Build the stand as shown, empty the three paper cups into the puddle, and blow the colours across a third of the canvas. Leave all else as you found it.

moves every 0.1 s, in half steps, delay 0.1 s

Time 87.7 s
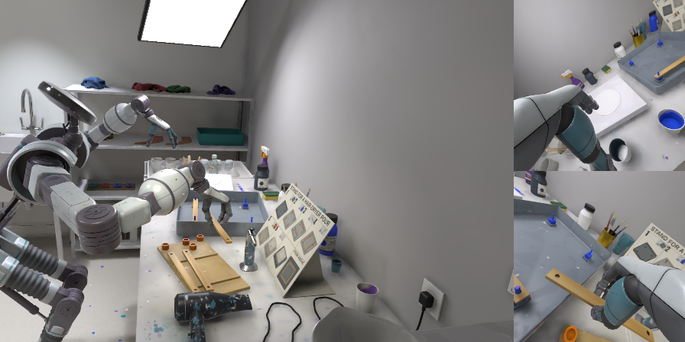C516 R472664638500600500593500538018t522538652i531575654m506576654e397629526 L376628802500600500401500489119t521514652i530370654m506370654e260639826

R540488596500510500500e573502587
R540488596500510498500t504534487m500486494e568500590
R540490596500510498500e562500591
R540488594500508498500
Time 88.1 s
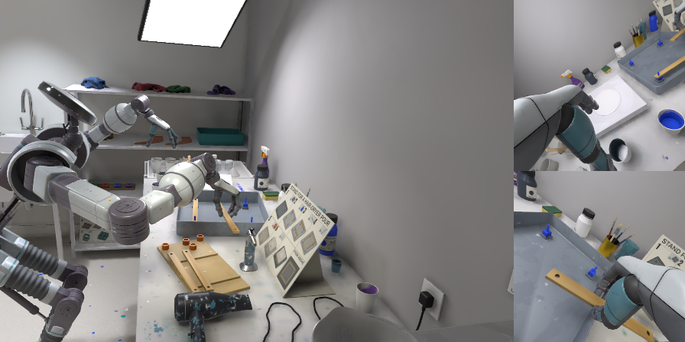C516 R479662656500600500595500531018t522538653i531575654m506576654e409629540 L376628802500600500401500489119t521514652i530370654m506370654e260639826

R540490594500508498500
R540490594500510498500
R540488596500510498500e541492600
R540488596500510498500e538486602
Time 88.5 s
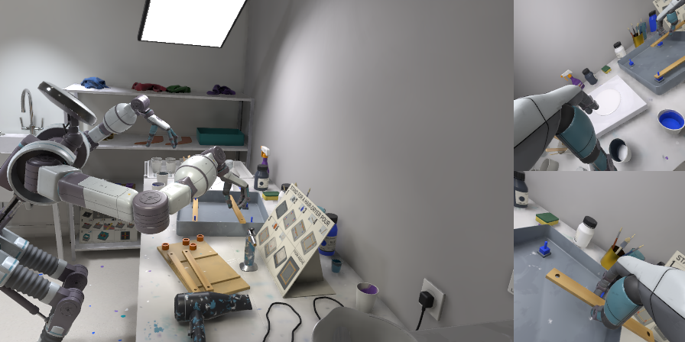C516 R489660679500600499597501524018t522538653i531575654m506576654e423628567 L376628802500600500401500489119t521514652i530370654m506370654e260639826

R542488595500510498500e532486604
R542490593500510498500e526488605
R540490594502510498500e520488604
R539494590502508498500e515488601
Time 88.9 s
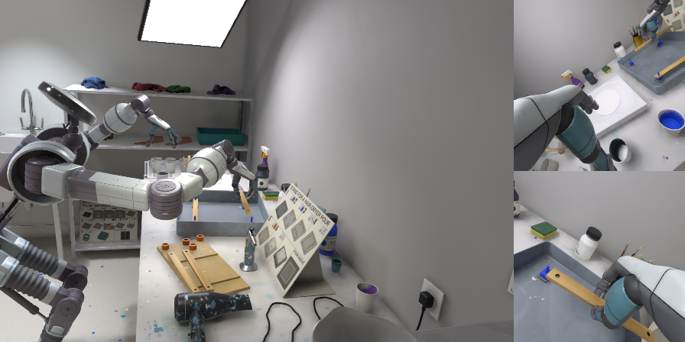C516 R497658697499600499599501517018t522538653i531575654m506576654e428626585 L376628802500600500401500489119t521514652i530370654m506370654e260638826

R528512564500506498500
R515530532
R506528507
R502510500
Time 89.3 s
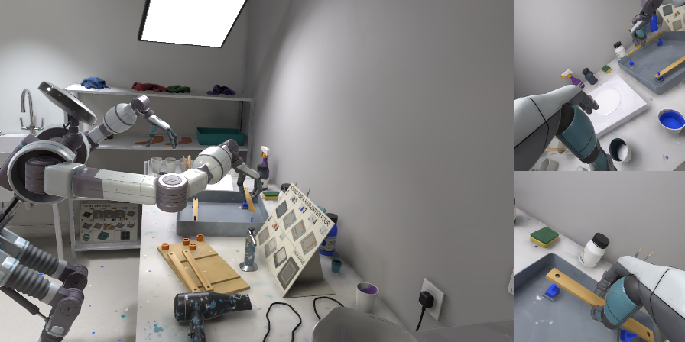C516 R502661709500600499599501513018t522538653i531575654m506576654e430626601 L376628802500600499401500489119t521514652i530370654m506370654e260639826

hold
hold
Rt505534487m501485493
hold
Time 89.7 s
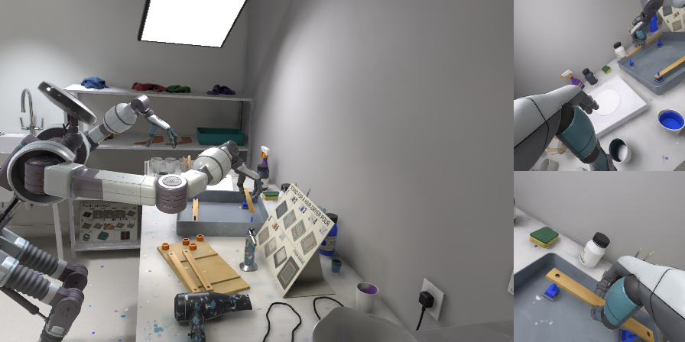C516 R502661709500600499599500514018t522538653i531575654m506576654e430626601 L376628802500600499401500489119t521514652i530370654m506370654e260639826

R502512500
R506534499496504499500
R506542499493504497500
R502532502496502499500
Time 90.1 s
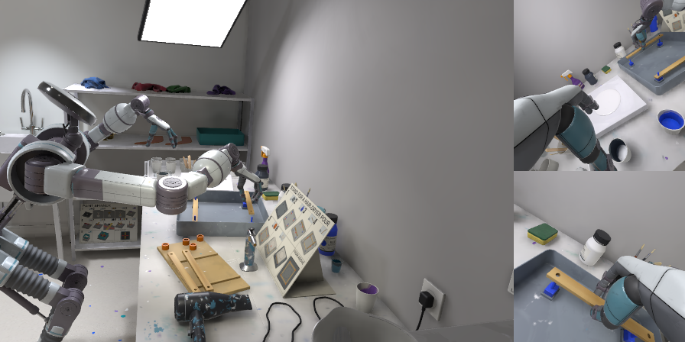C516 R503666708501600497599500512017t523537653i531575654m507575654e430628602 L376628802500600500401500489119t521514652i530370654m506370654e260639826

R500518500
R500512498
R500508498
hold
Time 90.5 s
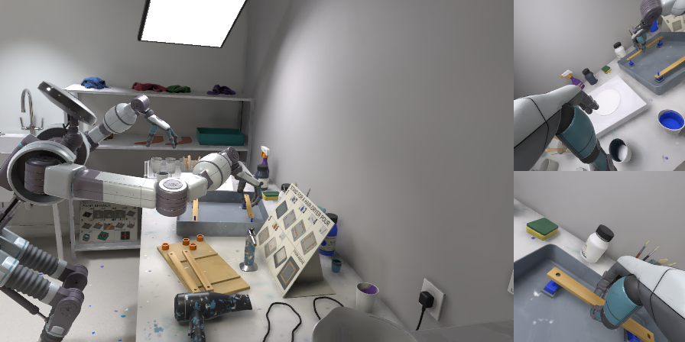C516 R503669708501600496599499512017t523537653i531575654m507575654e430630602 L376628802500600499401500489119t521514652i530370654m506370654e260639826

R502508500
hold
hold
R502502498500496500500
R504500497500494500500e500492490
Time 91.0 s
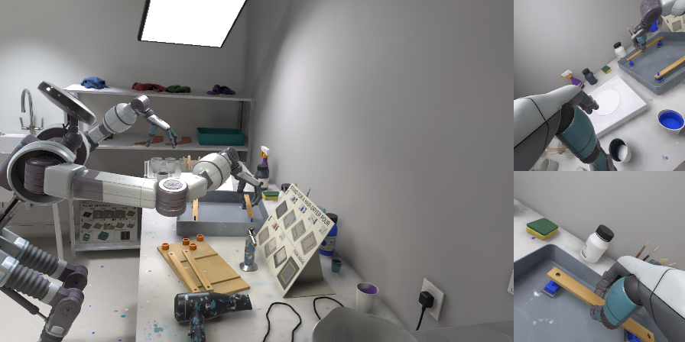C516 R503669709501600496599499512017t523537653i531575654m507575654e430630602 L376628802500600499401500489119t521514652i530370654m506370654e260639826

hold
R500502498500498500500
R498506500
R500510500
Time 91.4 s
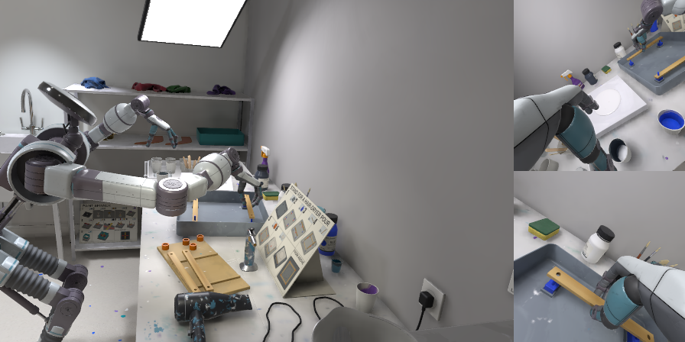C516 R503670708501600496599499515017t524537653i531575654m507575654e430629601 L376628802500600499401500489119t521514652i530370654m506370654e260639826

R500512500t502534487
R500514500
hold
hold
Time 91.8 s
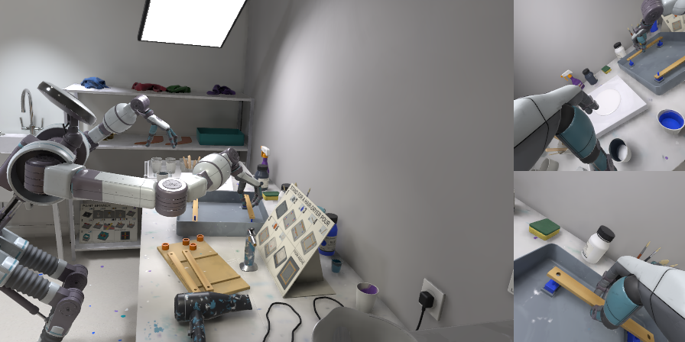C516 R503670708502600497599499515017t523537653i531575654m507575654e430630601 L376628802500600499401500489119t521514652i530370654m506370654e260639826

R498508500498498500500
R496504501
R498504500498498498500
R498506500
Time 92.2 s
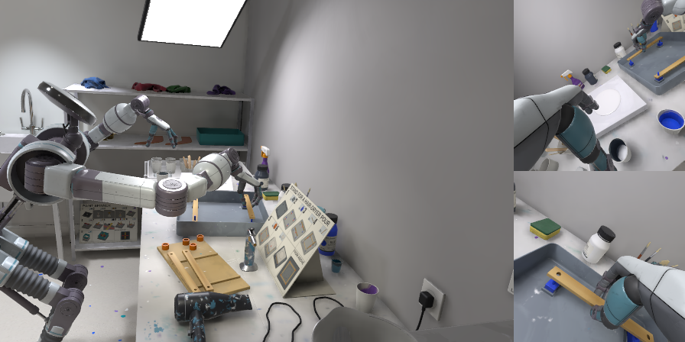C516 R503670708502600496599499516017t523537653i531575654m507575654e430629601 L376628802500600499401500489119t521514652i530370654m506370654e260639826

R500510500
R500516500
R500518500
R500520500
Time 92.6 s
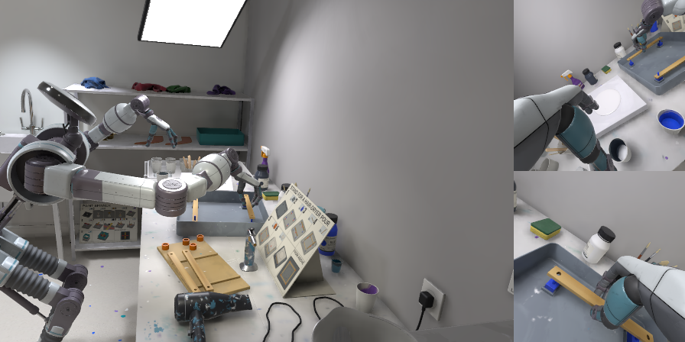C516 R503670708503600496599498516017t523537653i531575654m507575654e430630601 L376628802500600499401500489119t521514652i530370654m506370654e260639826

hold
R500520500
hold
hold
R500502500
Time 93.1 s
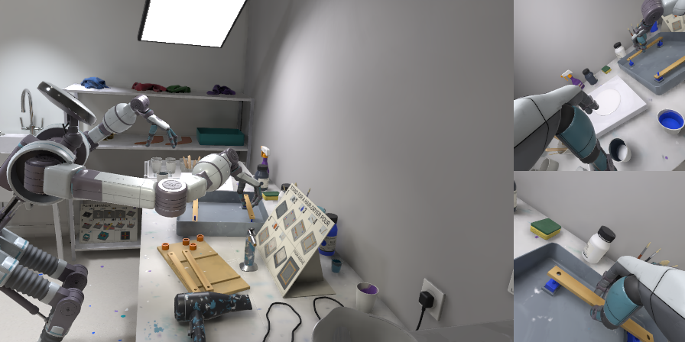C516 R503670708503600496599498516017t523537653i531575654m507575654e430630601 L376628802500600499401500489119t521514652i530370654m506370654e260639826

R500486500
R500472502
R498460500
R498472500
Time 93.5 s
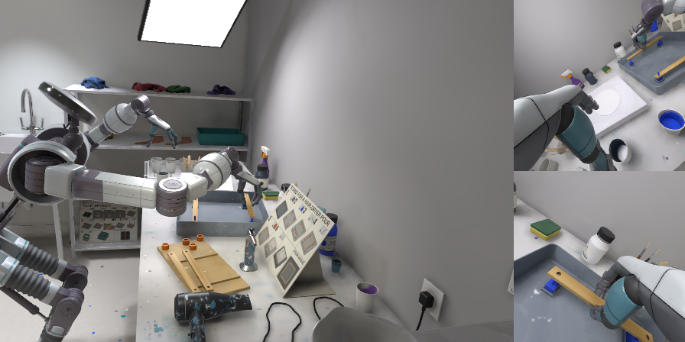C516 R503668708502600495599499516017t523537653i531575654m507575654e430629601 L376628802500600499401500489119t521514652i530370654m506370654e260639826

hold
hold
hold
hold
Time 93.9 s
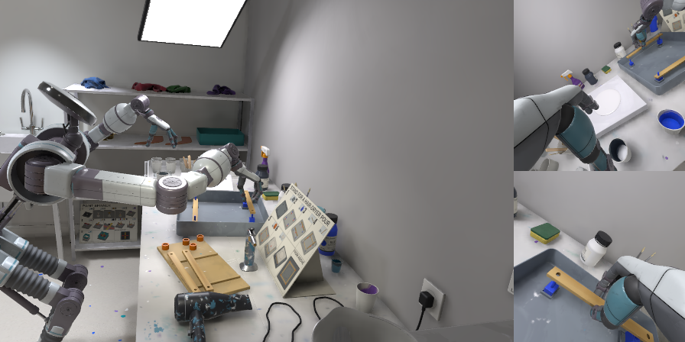C516 R503664708502600495599499516017t523537653i531575654m507575654e430627601 L376628802500600499401500489119t521514652i530370654m506370654e260639826

hold
R500512500e500498498
R502524500500502500500
R502524498
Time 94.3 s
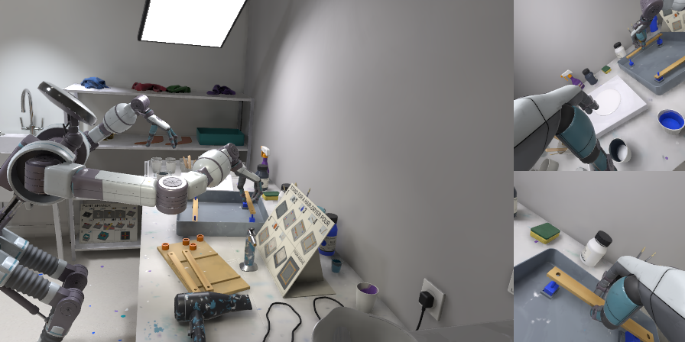C516 R503666708502600495599498516017t523537653i531575654m507575654e430627601 L376628802500600499401500489119t521514652i530370654m506370654e260639826

R500520500
R500514500t502534487i498480492m500486493
R500512500
R500508500
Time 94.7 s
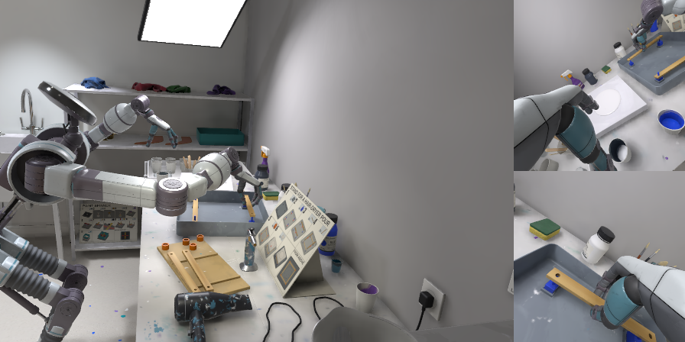C516 R503670708502600495599499515017t523537653i530575654m507575654e430629601 L376628802500600499401500489119t521514652i530370654m506370654e260639826

hold
hold
hold
R500506500500500498500
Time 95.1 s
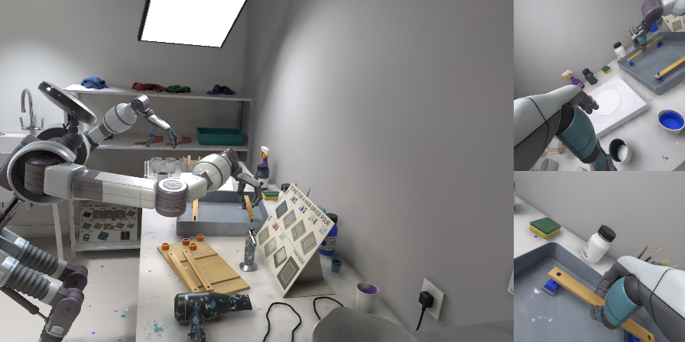C516 R503670708502600495599499515017t523537653i529575654m507575654e430630601 L376628802500600499401500489119t521514652i530370654m506370654e260639826

R500516500
R500528500
R500536500
R500534498
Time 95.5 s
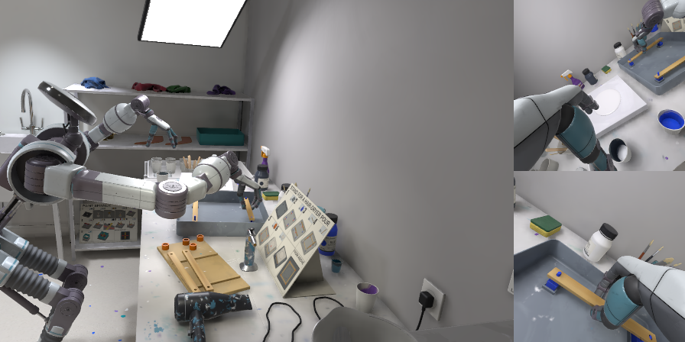C516 R503675709503600495599498516017t523537653i529575654m507574653e429633601 L376628802500600499401500489119t521514652i530370654m506370654e260639826

R501526496
R502530498e499506496
R502532498
hold
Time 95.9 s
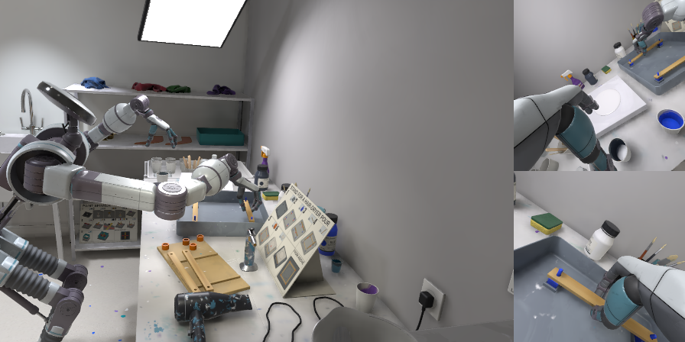C516 R503677708504600496599497515017t523537653i529575654m507574653e429633601 L376628802500600500401500489119t521514652i530370654m506370654e260639826

R500520498
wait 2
R502502502500500500500t501534487
hold
R502504500
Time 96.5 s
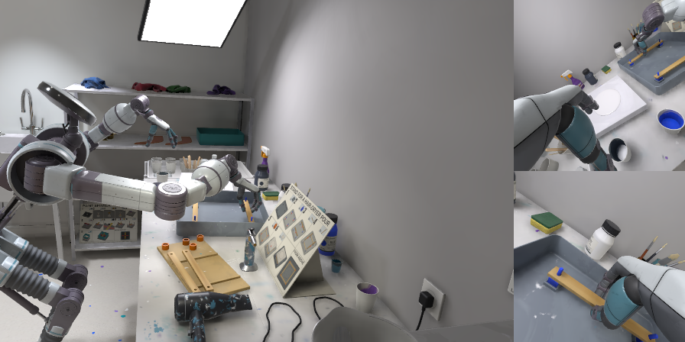C516 R503677708504600496599497515017t522537653i529575654m507575653e429633601 L376628802500600499401500489119t521514652i530370654m506370654e260639826

hold
R500500500
hold
hold
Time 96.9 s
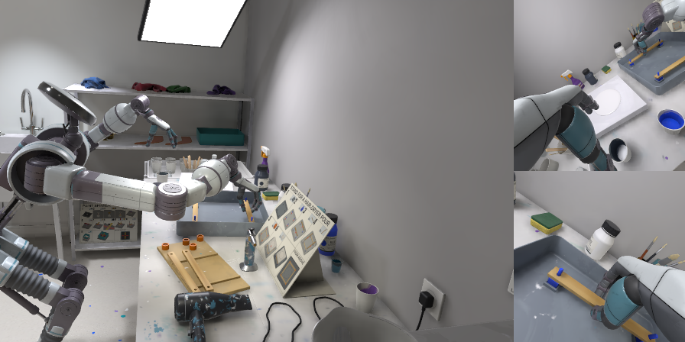C516 R503677708504600496599497515017t522537653i529575654m507575653e429633600 L376628802500600499401500489119t521514652i530370654m506370654e260639826

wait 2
Rt500518495i500490497m500493497
Rt500499500i500499500m500499500
Ri500501500m500501500
hold
Rt500501500i500501500m500501500
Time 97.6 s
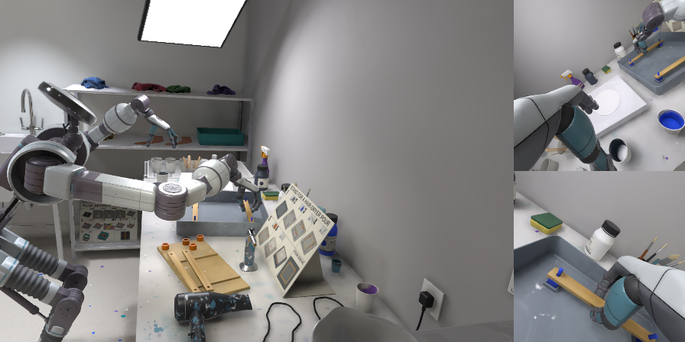C516 R503677708504600496599497515022t522534653i529577654m506576654e429633601 L376628802500600499401500489119t521514652i530370654m506370654e260639826

Rt500500499i500501500m500501500
Rt500496500i500505500m500505500
Ri500507500m500508500
Rt499497500m500506500
Rt499500501i500503501m500503501
R500492500
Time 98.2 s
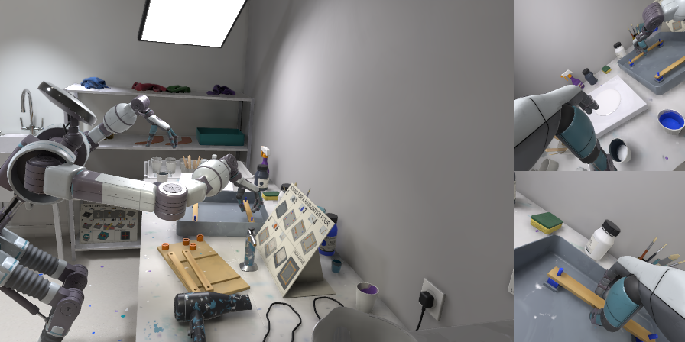C516 R503677708504600496599497515032t522531653i529584654m506583654e429633601 L376628802500600499401500489119t521514652i530370654m506370654e260639826

R500478498i501500500
R497452486t500501500m499500500
R491426467
R482428443498498502500e496464442
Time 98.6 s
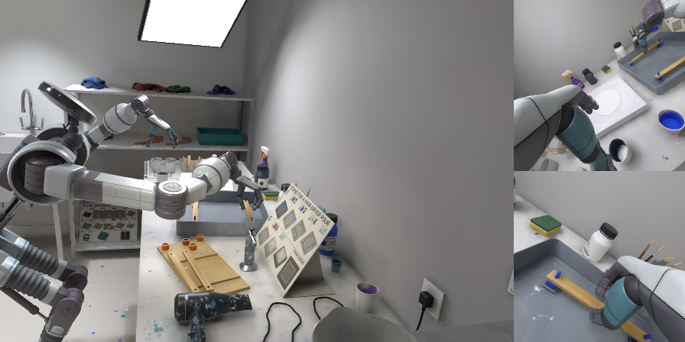C516 R503670707504600496599497515032t521532654i530584654m506584655e429629598 L376628802500600499401500489119t521514652i530370654m506370654e260639826

R474456416500494502500e489480410
R468482398500492502500e481496390
R467498390500492502500e474506385
R467500392500494502500e468506388
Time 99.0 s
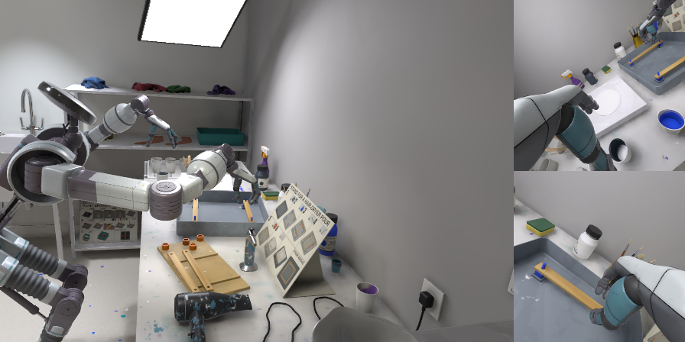C516 R498661691504600496598497519031t521532654i530584654m505584654e427627582 L376628802500600499401500489119t521514652i530370654m506370654e260639826

R467502392501494504500e463506391
R465502393501494504500e457502393
R467502390500494502500e452498396
R467502390500494502500
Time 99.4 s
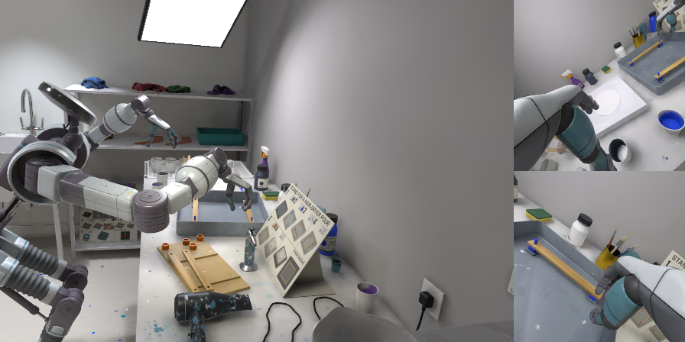C516 R490661666503600497597497524031t521532654i530584654m505584654e417628553 L376628802500600499401500489119t521514652i530370654m506370654e260639826

R467502392501494504500
R465504393501494504500
R467500392500494502500e429492405
R467502392500494502500e426488411
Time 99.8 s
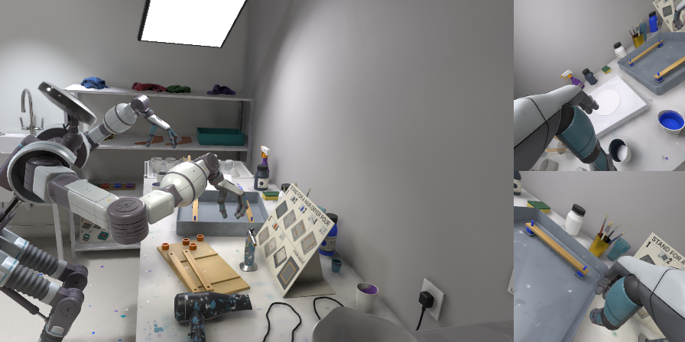C516 R482662642503600498596498528031t521532654i530584654m505584654e403628532 L376628802500600499401500489119t521514652i530370654m506370654e260639826

R467500392500494502500e421488414
R465502393500494502500e418488421
R468500394500494502500e412484422
R468502394501494504500
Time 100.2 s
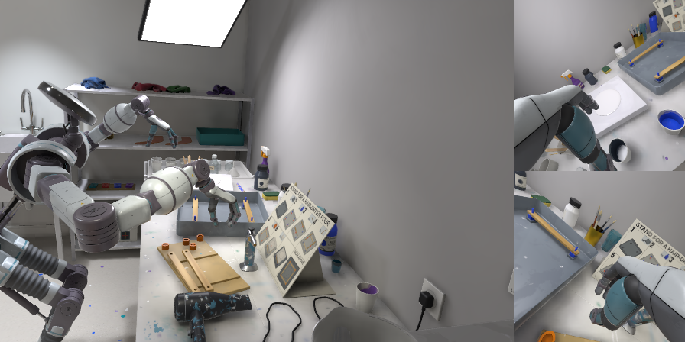C516 R475662619503600498594498533031t521532654i530584654m505584654e385625514 L376628802500600499401500489119t521514652i530370654m506370654e260639826

R468500394500494502500
R467500392500494502500
R465498393500494502500
R466500395500494502500
